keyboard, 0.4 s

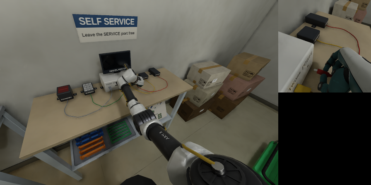R 9 513 688, -21 90 37, 87 0 50, 1, tips 18 34 106, 19 56 108, 7 45 63, -11 43 56, -22 42 51. Base. Head -35 35. Camera 548, 5 66 75, 100 -7 0

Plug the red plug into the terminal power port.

> a5 r1 w13 x1
